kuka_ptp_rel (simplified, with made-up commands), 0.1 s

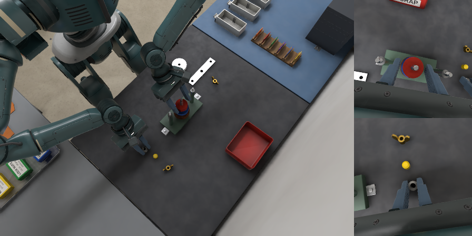R joints 72 53 -102 122 -144 68 84, 444 -199 18, 49 0 -87, -1 -100 0, 18. L joints 106 6 -122 108 -117 64 112, 454 -10 90, 51 -1 -86, -1 -100 0, 52. Torso joints 429. Base. Camera 677 -271 864, -24 26 -94, 76 65 -2

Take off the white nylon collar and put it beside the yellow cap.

R: GRIP(29.7)
L: GRIP(31.3)
